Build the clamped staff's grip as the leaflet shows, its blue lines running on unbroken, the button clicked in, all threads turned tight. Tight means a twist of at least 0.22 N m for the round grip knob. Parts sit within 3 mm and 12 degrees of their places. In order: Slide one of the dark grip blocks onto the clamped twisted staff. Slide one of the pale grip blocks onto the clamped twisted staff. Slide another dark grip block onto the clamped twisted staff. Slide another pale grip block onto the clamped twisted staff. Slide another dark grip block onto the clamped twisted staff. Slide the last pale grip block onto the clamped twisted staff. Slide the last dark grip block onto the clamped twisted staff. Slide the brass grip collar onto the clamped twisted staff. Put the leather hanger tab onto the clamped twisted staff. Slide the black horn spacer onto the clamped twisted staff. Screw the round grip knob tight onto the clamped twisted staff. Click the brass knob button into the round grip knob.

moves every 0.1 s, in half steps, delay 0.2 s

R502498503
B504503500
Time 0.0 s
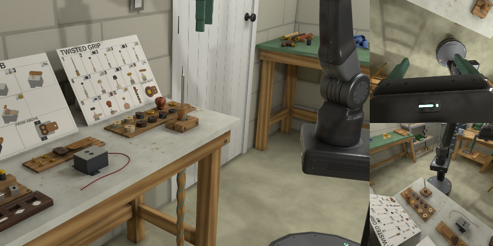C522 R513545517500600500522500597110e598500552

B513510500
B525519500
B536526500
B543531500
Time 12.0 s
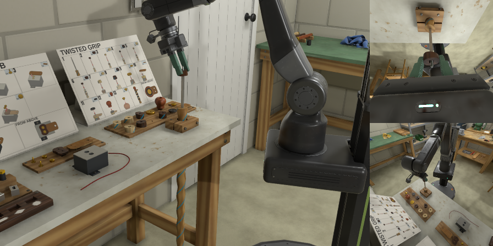C522 R502601607537590478552500586037e550505577

R502580499501500502500
R502578499
R501570497
R502558499
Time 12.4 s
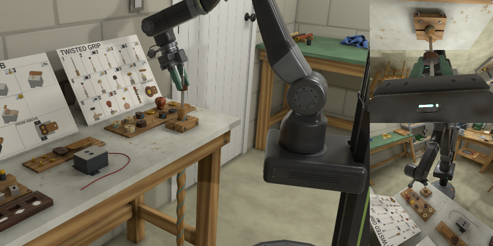C522 R502616607536591478552500586037e544509579

R502542499
R502526499
R502512499
hold
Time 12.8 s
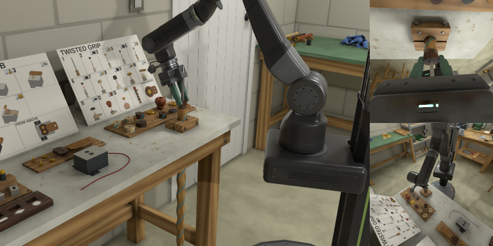C522 R502629607536591478552500586037e538514581

hold
R502498499500500500513
hold
hold
hold
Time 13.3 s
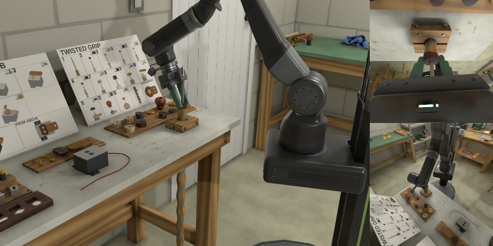C522 R502631607536591478552500586037e537514582

hold
hold
R487494506
R472488515500502500500
R451480524500506500500
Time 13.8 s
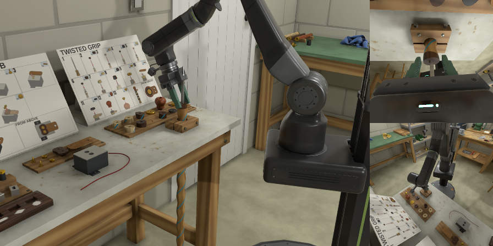C522 R501630608536591478552500586050e537514582

R435476524500514500494
R433480514500524500500
R439486501500532500500
R443494491500538500500
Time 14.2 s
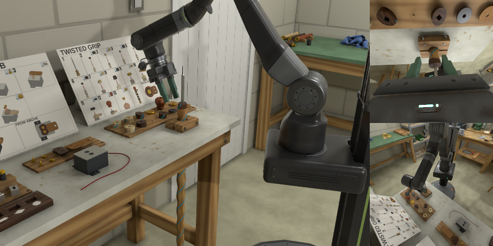C522 R489626612535591476558500581050e533518584

R441502485501538502500
R439512482500538500500
R434520478498538501500
R433526476499538503500
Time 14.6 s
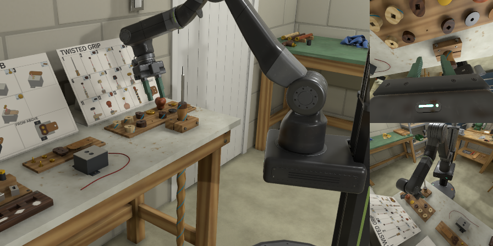C522 R476626610527591468578499562044e528523586

R432526474501536502500
R432526474500536500500
R430528475500538500500
R430528475499538503500
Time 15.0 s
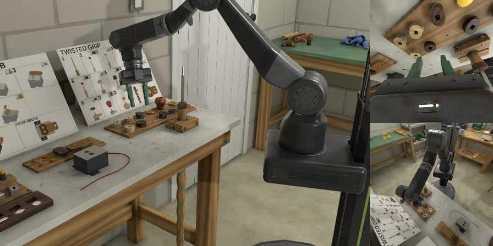C522 R461632606517591461593499538044e521530587

R435526475499536503500
R448520481501530502500
R465512486501520502500
R484504493501510502500
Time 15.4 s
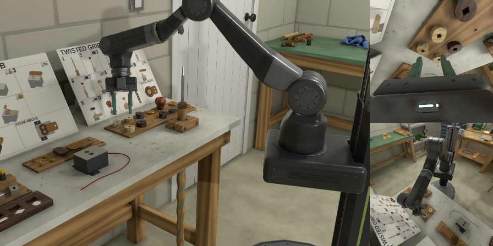C522 R446638600505591458599499511044e515538586

hold
hold
hold
hold
hold
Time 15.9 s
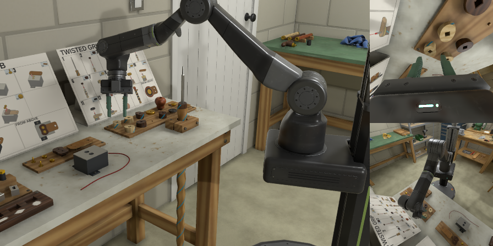C522 R442639599502591458600500504044e513539585

hold
R501500502
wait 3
R502506499
R502518499500502500500
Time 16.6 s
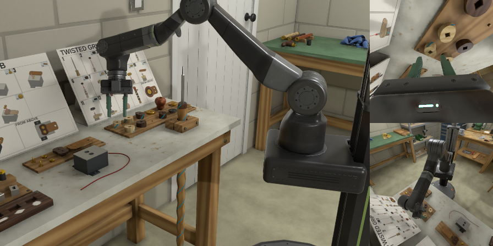C522 R442639600502591458600500504044e513540586

R502526499
R500528500500502500500
R500524500
R502518499
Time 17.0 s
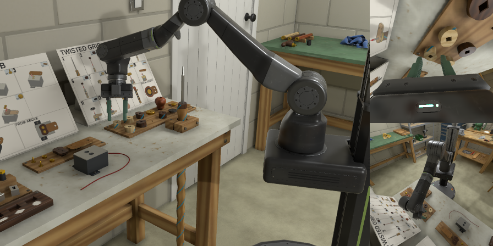C522 R442644600502591458600499503044e512541586

R502508499
hold
R502498499
R502498499500500500460
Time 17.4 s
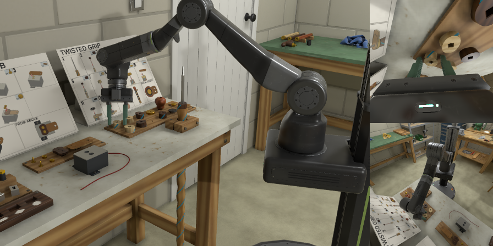C522 R442647600502591458600499503044e511543587

R502498499500500500460
R502498499500500500460
R502498499500500500467
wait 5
R502484499
R502466499
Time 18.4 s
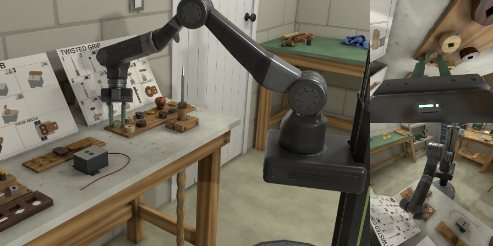C522 R442647600502591458600499503030e510544586

R507446500
R514434500
R528420503498496501500
R543412504498494501500
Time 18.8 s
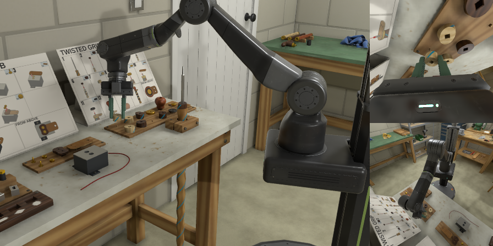C522 R443639600502591458600500503030e513540586

R551406506500494500500
R553406505502492499500
R551408506499492498500
R551408506499494498500
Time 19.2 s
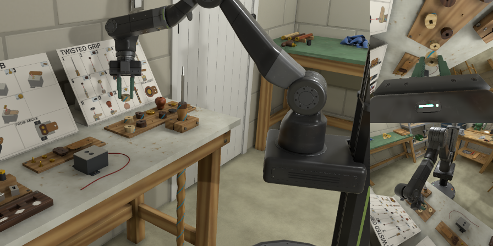C522 R452619601502591458600500507030e523527584

R552408507500494500500
R556410507500492500500
R568424507
R584444509499494498500
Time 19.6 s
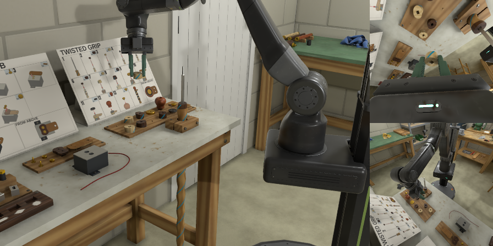C522 R463599602504591458599501512030e535516582

R595466511
R600486513
R602498511502498499500
R596500510
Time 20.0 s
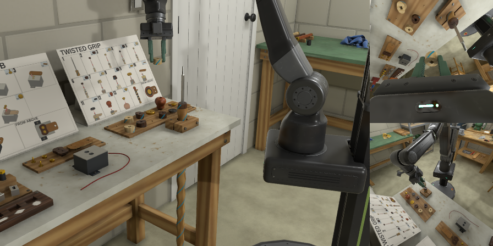C522 R482589605506590458599500515030e549507580

R574500508
R546500506500498500500
R520502502
R507500500
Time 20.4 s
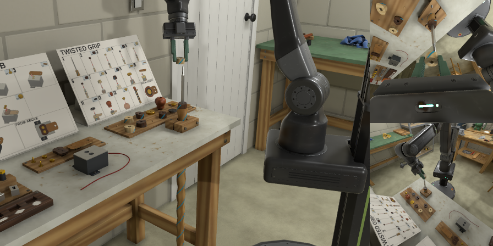C522 R500589607507591458599500516030e562500578

hold
hold
R499508498500504500500
R499518498500506500500
R501522497
